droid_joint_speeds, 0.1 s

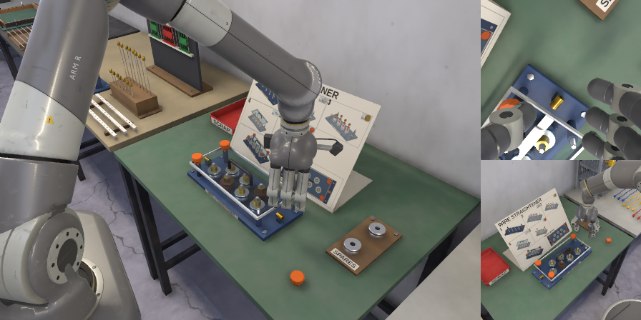R joints -50 41 -48 107 23 59 102, 571 122 124, 0 0 -100, -71 -71 0, 48, tips 0 -37 176, 30 34 178, 0 35 178, -30 34 178. Torso joints 768. Base. Camera 161 -420 725, 37 71 -60, 88 -48 -4

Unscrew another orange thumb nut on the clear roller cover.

[-0.34, 0.47, -0.45, -0.39, 0.30, 0.54, 1.82, 0.68, 0.000, 0.000, 0.000, 0.000, 0.000, 0.000, 0.000, 0.000, 0.000, 0.000, 0.000, 0.000, 0.000, 0.000, 0.000, 0.00]
